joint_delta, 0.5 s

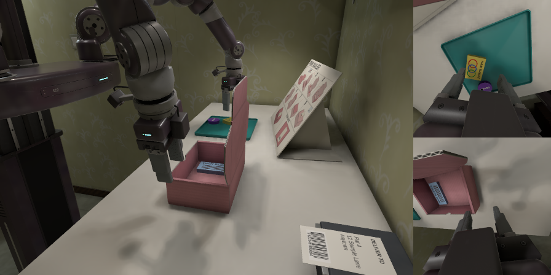R joints 3 41 14 102 33 28 -33, 450 -153 134, -1 26 -97, 0 -97 -26, 50. L joints 36 53 22 67 0 38 -66, 454 471 91, 0 0 -100, -51 -86 0, 75. Torso joints 820. Base. Camera 647 -552 365, -27 89 -37, 96 28 -3

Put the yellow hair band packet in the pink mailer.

R500500500500499500501500 L522538486462495510464503 B500500500
